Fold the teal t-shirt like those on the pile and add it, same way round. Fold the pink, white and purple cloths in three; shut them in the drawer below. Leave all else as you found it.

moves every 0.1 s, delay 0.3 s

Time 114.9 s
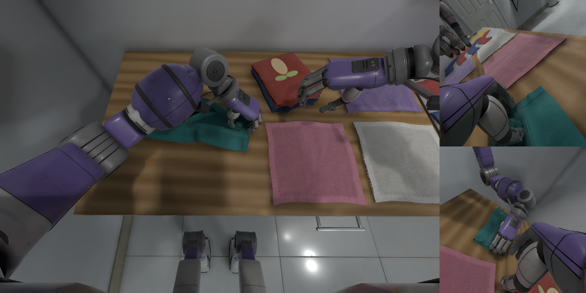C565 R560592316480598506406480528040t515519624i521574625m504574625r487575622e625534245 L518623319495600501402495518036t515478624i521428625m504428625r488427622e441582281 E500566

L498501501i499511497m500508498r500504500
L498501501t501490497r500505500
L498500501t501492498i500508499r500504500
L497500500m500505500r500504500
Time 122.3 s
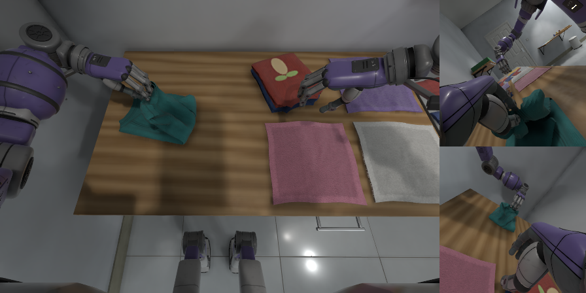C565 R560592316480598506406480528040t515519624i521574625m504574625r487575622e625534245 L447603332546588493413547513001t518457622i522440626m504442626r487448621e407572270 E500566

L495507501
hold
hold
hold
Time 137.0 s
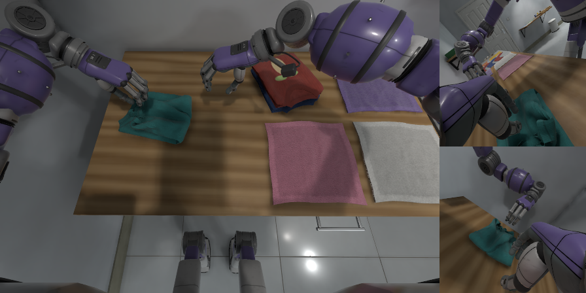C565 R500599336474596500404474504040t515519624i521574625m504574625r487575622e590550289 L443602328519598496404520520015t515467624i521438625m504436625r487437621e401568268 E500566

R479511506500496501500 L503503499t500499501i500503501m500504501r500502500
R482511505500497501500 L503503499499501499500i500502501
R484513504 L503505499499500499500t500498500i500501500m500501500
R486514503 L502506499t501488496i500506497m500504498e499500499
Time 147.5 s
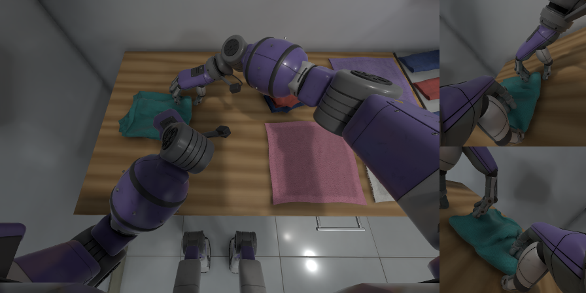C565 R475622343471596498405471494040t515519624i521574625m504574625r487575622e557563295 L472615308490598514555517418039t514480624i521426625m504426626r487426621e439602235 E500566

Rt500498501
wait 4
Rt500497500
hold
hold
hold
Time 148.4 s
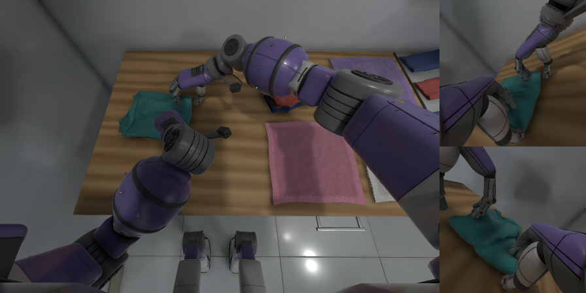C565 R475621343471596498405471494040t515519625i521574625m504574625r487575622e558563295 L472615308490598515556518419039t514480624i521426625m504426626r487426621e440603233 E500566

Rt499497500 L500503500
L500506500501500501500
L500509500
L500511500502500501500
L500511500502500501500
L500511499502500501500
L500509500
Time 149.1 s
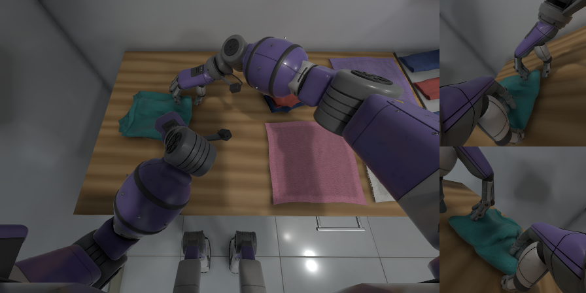C565 R475621343471596498405471494040t515519624i521574625m504574625r487575622e557563295 L472617308489598516556519419039t514480624i521426625m504426626r487426621e440603232 E500566

L500508500501500501500
hold
hold
hold
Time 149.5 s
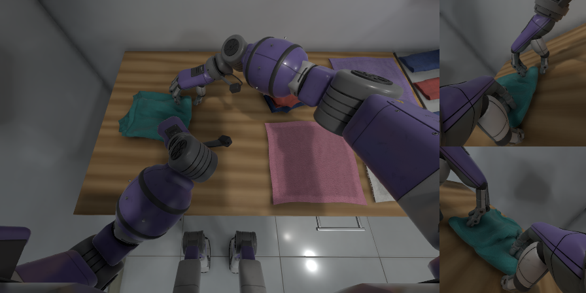C565 R475621343471596498405471494040t515519624i521574625m504574625r487575622e557563295 L472621308488598518555522420039t514480624i521426625m504426626r487426621e439603230 E500566

hold
Rt500498500 Lt501501501
hold
R500502500t500501500i500498500m500498500r500498500 Lt501500500r500502500
R499502500t500505500i500497500r500494500 L499503501t501499500i500502500m500501500
Rt501513498i500493499m501496499 L499503502t500497500i500503500m500503500r500502500
R498502500t502522494i500488497m501494498r500496500 L498503502t501495499m500502499r500505500
R498501500t503529490i499483495m500490497r500497500 L498503502t501487498i500506499m500504499r500505500
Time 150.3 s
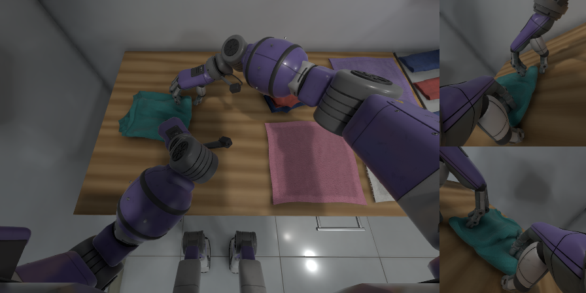C565 R475622343471596498405471494039t515520624i521573625m504573625r487573622e557563295 L472622308487597519555522420039t515480624i521426625m504426626r487427621e439603230 E500566

R497501500t502521492r500496500 L498503502t502479494i499511497m500506498r500505500
Rt501513496i500490498m500493499r500496500 L499501502t502479494i499512497m500507498
R498501500t501510497i500490498r500496500 L499500502t502478492i500514496m500509498r500503500
Rt501511496i500489497m500494499r500496500 Li500512497r500503500
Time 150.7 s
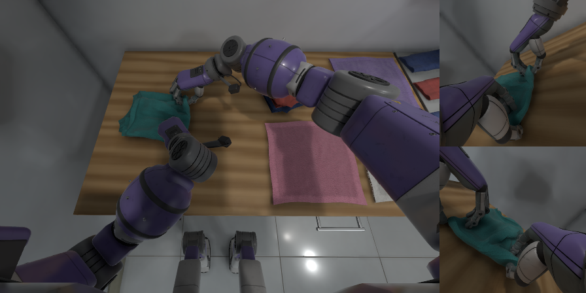C565 R474622343471596498405471494006t517542619i521562623m504565623r487567622e557564295 L472623309487597518555522420025t515471623i521431625m504430625r487432621e439603230 E500566

R498501500t501510496i499489497m500494499r500496500 L499501501t501486495i500512497m501506499r500504500
R498501500t501509497r500496500 L499501501t501486494i499513496m501507499r500504500
R498501500 L499501502t501484493i499514495m500508498r500504500
R498501500t501514495i500487496m501494498r500498500 L499502502m500508498r500503500
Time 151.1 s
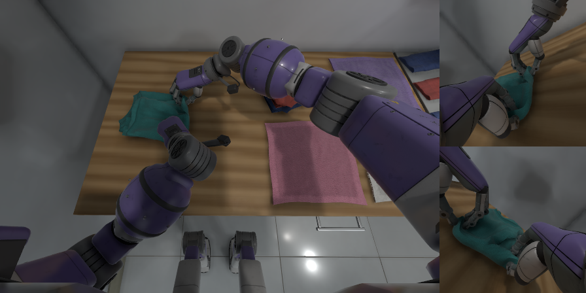C565 R473622343471596498405471494005t517542620i521562624m504563624r487562622e556564295 L471623310487597519555523420005t517457620i521438624m504436623r487436621e438602230 E500566

R498502500t502517493i500485495m501493498 L499502502t502483492i500515495r500503500
R498502500t502518492m500492498r500499500 Lm501508498
R498502500t501519491i499484494r500498500 L498502502t502482492i500515495
R498501500m500491497 Li499516495r500501500
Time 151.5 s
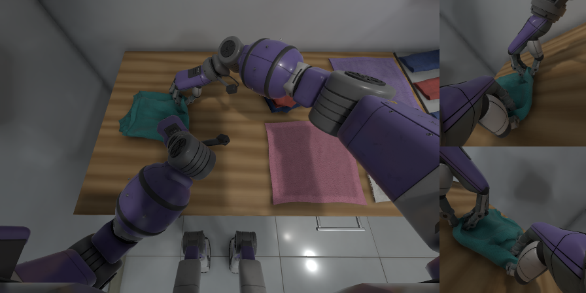C565 R473622343471596498405471494004t517542621i521561625m504562624r487559622e555564295 L471623310487597519555523420004t517457620i520438624m504438624r487440621e438602231 E500566

R498501500t501520491i498483494r500498500 L499502502t501481491m500508497r500502500
R498501500 Li499516494
L499502501t501480491i499516494m500508497
Ri500482493m501491496r500499500
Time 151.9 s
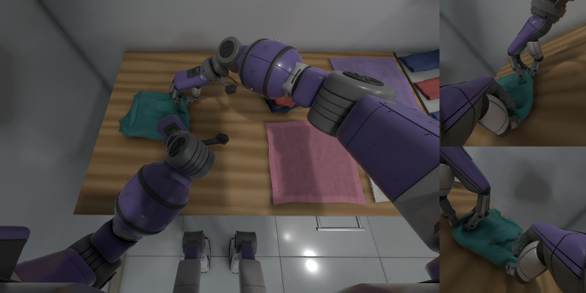C565 R472622343471596498405471494004t517542621i521561625m504561625r487557622e555564295 L470623311487597519555523420003t517458621i521439625m505439624r487442621e438602231 E500566

Rt502521490 Li499517494m500508497r500501500
Lt501479490m500509497
hold
Lm501509497r500501500
Lt502478490i498517493
Lr500501500
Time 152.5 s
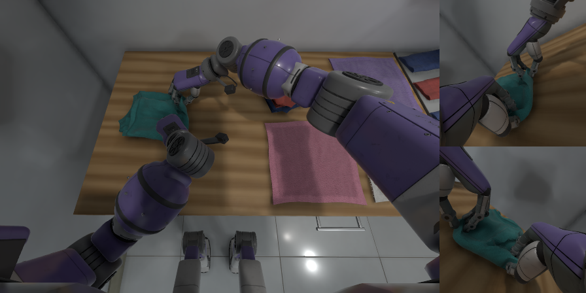C565 R472622343471596498405471494003t517542621i521561625m504560625r487555622e554564295 L470622311487597519555523420003t517458622i521440625m504440625r487445621e438602231 E500566

Li499518493m501510496
hold
Lt502478489r500501500
Lm500510496
hold
R498498501 L498499501
R496495502 L495495502500501500500t501477489
R494492503500501500500 L493492503
R494490503 L493490503500501500500
R495489503500502500500 L493489502500501500500i498519493e492498505
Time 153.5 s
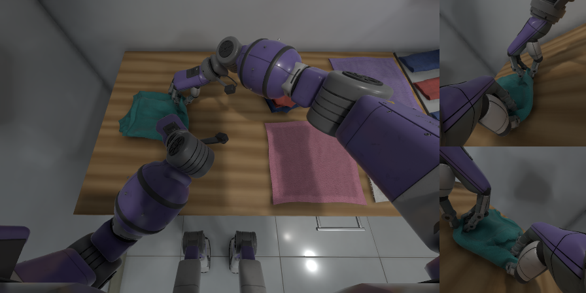C565 R472622343471596498405471494003t517542621i521561625m504560625r487555622e554564295 L470622311487597519555523420003t517458622i522440625m504440625r487446621e438602231 E500566

R495488503500502500500 L493488503501502500500
R495487504500502500500 L493487503501502501500m501510496r500501500
R495487504500503500500 L493486503500503501500t502476489i499519492m501510496
R496486504500503500500 L492486504500503500500
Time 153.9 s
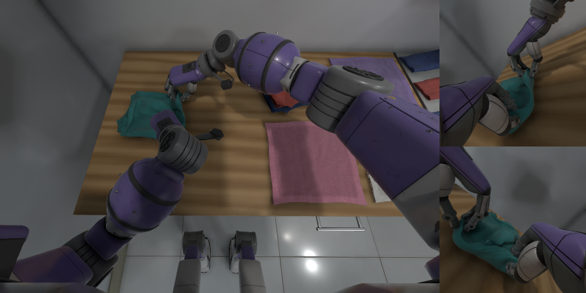C565 R469618344471596498404471496003t517542621i521561625m504560625r487555622e554562296 L467618312487597519554523419003t517458622i522440626m504441625r487446621e435602232 E500566

R496485504500503500500 L492485505501503500500m500511495
R496483504500503500500e504488505 L493484504501503500500t501475488i497520492r500501500
R497483504500504500500e505487505 L493483504501504501500
R499482505500504500500 L493483505501504501500
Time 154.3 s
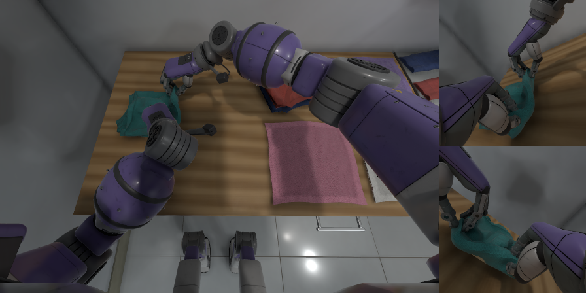C565 R467613346471596500404471499003t517542621i521561625m504560625r487555622e554559297 L464613314487597520550524417002t518458623i522440626m504441626r487447621e432601234 E500566

R500483505500504500500 L494483505500504500500
R501483505500505500500 L495482505500505500500
R501481505501505500500 L496481506501505501500
R503480506500506500500 L497480507502505501500e492495514
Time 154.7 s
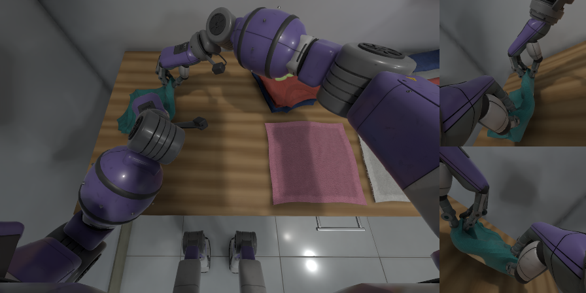C565 R466606348471596501404471504003t517542621i521561625m504560625r487555622e556554299 L461606316488597522546525415002t516458623i518440626m503442625r487448621e429600237 E500566

R504479506500506500500 L497480507501506500500
R505479506500507501500 L496479508501507500500
R505478506500508501500e512481503 L497479508501508501500
R507478506500509500500 L497478508501509501500
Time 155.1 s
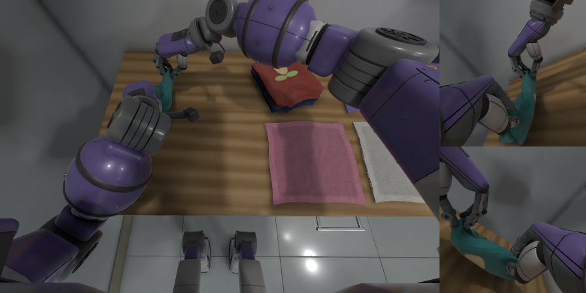C565 R467598350471596504405471511003t516542621i521561625m504560625r487555622e559550300 L460598318489596524539527412002t516458623i518440626m503442625r487448621e427598242 E500566

R507477506500509500500 L497477509501509500500
R507478505500509500500 L497478509501509500500
R507478504500509500500 L497478509502510500500
R508478503500510500500 L497478508502510500500
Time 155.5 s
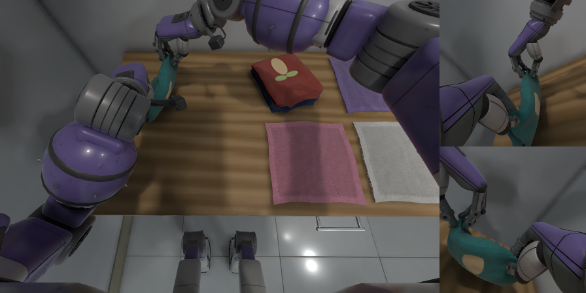C565 R469589353472596507407471522003t516542621i521561625m504560625r487555622e564542302 L458589322491596527529528408002t516458623i518440626m503442625r487448621e424595248 E500566

R509480502500510500500 L498480508502510500500
R511480502500511500500 L500480508502510501500
R513480501500511500500r500499500e515473496 L503480507502510501500
R517479500499511500500m500490496e516474495 L506480506503511500500
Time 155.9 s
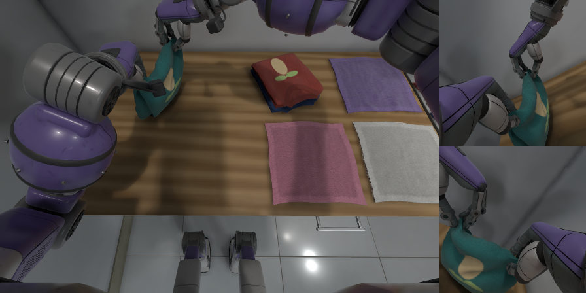C565 R472580354473596511411471535003t516542621i521561625m504560625r487555622e569534302 L457580326495595530516530406002t517458623i518440626m503442625r487448621e420592253 E500566

R520480500499511500500i499482493e518478493 L509480506503511499500
R522481499500511500500 L512481507503511500500
R524482499500512500500 L514482508502511500500
R524485498499511500500i500481493 L514485507502511500500
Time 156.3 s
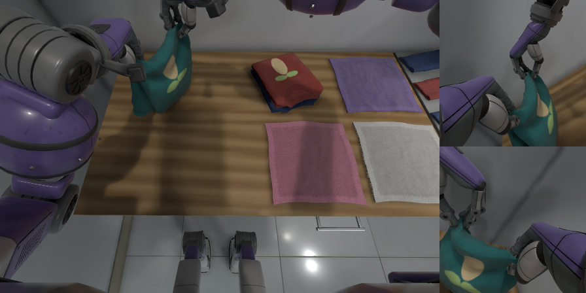C565 R478571355475596515417471548004t515542621i521561625m504561625r487554622e575523301 L459571329499594533501533406001t517457623i518440626m503443625r487448621e418589259 E500566

R524486498500511500500t504522490 L515486507502511499500
R523488497500510500500 L515489506501510499500
R522490497500509500500 L515490505501510500500
R521492496500509500500m500489496r500499499 L515492504500509500500
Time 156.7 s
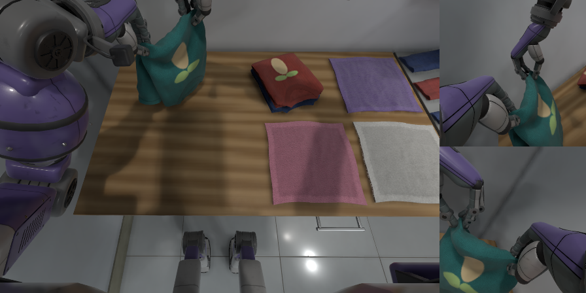C565 R488564355477596519426471561004t514542621i521560625m504560625r487554622e583518297 L464564332505593536486536408001t517457623i518440626m503443625r487448621e419585265 E500566

R520493495500509500500t504523489 L514493503500508500500
R520494494499508500500e514493490 L514494502500508500500
R520495494499507499500m501489495r500499500e513493490 L515495502500508500500
R519495494500507499500t504524489 L515495502500507499500
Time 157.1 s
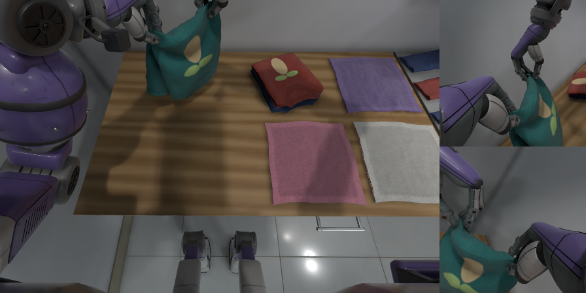C565 R497559353480595522436470571004t515541622i523560626m504561626r487554622e590516293 L471559334510593536473537411001t518457623i518440626m503443625r487448621e420583270 E500566

R519495494500507500500i497482493 L515495501500507499500
R518497494500506500500 L514496501500506500500
R517497494500506500500i497481492 L514497500501506500500
R516498494500506500500m501488495r500499500 L514498500500506500500
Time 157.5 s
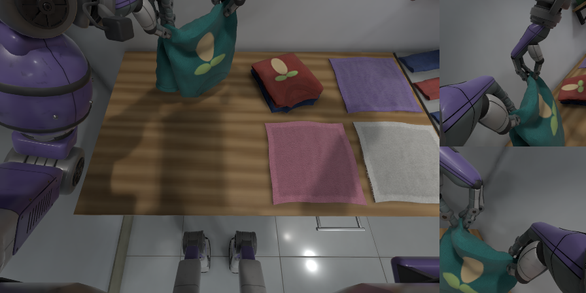C565 R506557351483596524444471577003t514541622i523559625m504560626r487554622e596515288 L477557335515593534463537415001t518457623i518440626m503443625r487448621e423581274 E500566

R515498494500505500500 L513499499500505500500
R515499495500505500500 L512499499500504500500
R513499495500504500500 L511499499500504500500
R507500497
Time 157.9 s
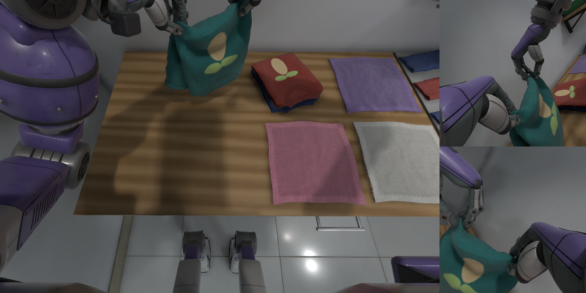C565 R513556348485596525451470582003t513541622i520560626m504560626r487553622e601515284 L483556335518593533456537418000t518457623i518440626m503443625r487448621e425580277 E500566

L502500500
hold
R500500500
hold
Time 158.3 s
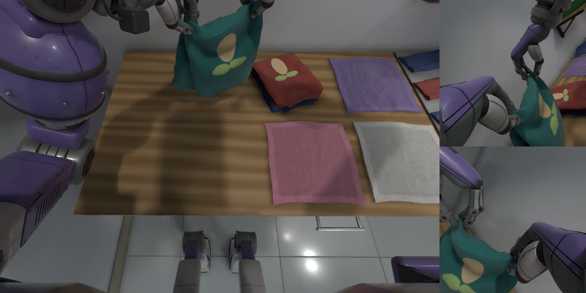C565 R518555346486595526456470584003t513541622i520560626m505560626r487553622e604516281 L487556334519593532452537421000t518457623i518440626m503444625r487448621e427580278 E500566

hold
hold
hold
hold
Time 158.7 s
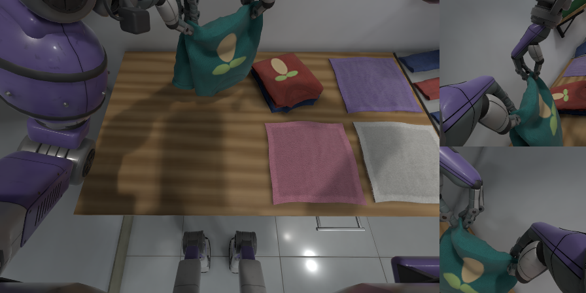C565 R518556346486596526455470585003t513541622i520560626m505560626r487553622e605516281 L487556334519593532452537421000t518457623i518440626m503444625r487448621e427580278 E500566

hold
hold
hold
hold
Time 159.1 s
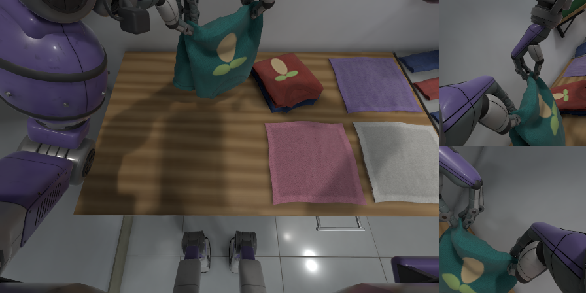C565 R518556346486596526455470584003t513541622i520560626m505560626r487553622e605516281 L487556334519593532452537421000t518457623i518440626m503444625r487448621e427580278 E500566

hold
hold
hold
hold
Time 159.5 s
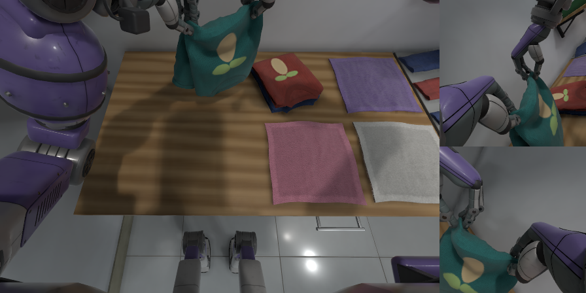C565 R518556346486596526455470584003t513541622i520560626m505560626r487553622e605516281 L487556334519593532452537421000t518457623i518440626m503444625r487448621e427580278 E500566

hold
hold
hold
hold
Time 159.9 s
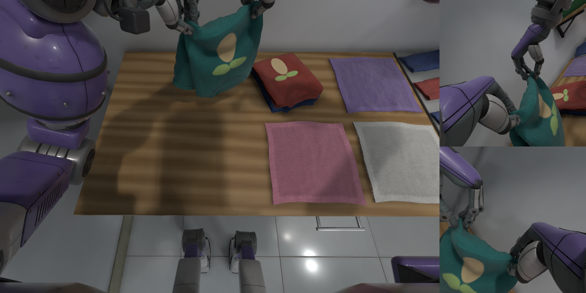C565 R518556346486596526455470584003t513541622i520560626m505560626r487553622e605516281 L487556334519593532452537421000t518457623i518440626m503444625r487448621e427580278 E500566

hold
B500497500
B501492500
B502486500
B503481500
B504476500
B505472500
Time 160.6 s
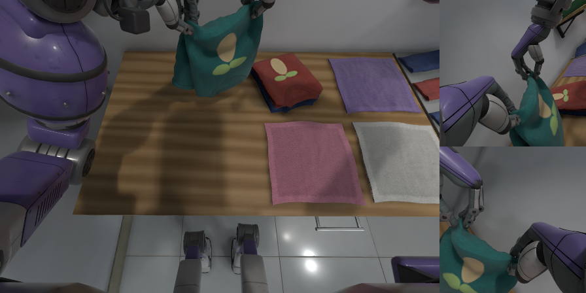C565 R518555346486596526455470585003t513541622i520560626m505560626r487553622e605516281 L487556334519593532452537421000t518457623i518440626m503444625r487448621e428580278 E500566

B506469500
B506466500
B506464500
B506462500
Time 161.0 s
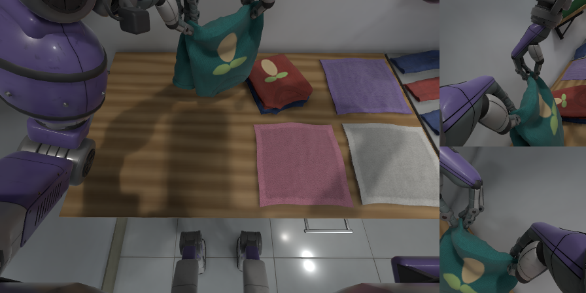C565 R518555346486596526455470585003t513541622i520560626m505560626r487553622e605516281 L487556334519593532452537421000t518457623i518440626m503444625r487448621e428580278 E500566

B507462500
B507463500
B506465500
B505467500
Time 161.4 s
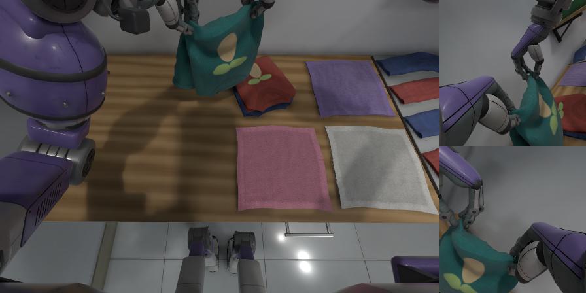C565 R518555346486596526455470584003t513541622i520560626m505560626r487553622e605516281 L487556334519593532452537421000t518457623i518440626m503444625r487448621e428580278 E500566

B505471500
B505474500
B504479500
B503484500
